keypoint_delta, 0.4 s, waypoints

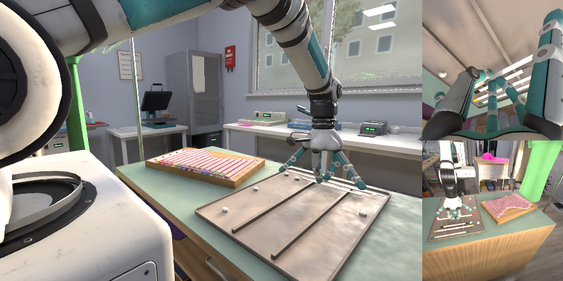R 327 246 592, 3 100 -4, 74 0 67, 10, tips 0 -13 147, 109 -36 132, 7 11 147, -7 10 147, -109 -35 133. Base. Camera 299, 0 21 98, 100 2 0

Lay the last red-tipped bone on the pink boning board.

R343484523519501507489500505t500503498i500500500m499498499r502497498l500500500 B500500500
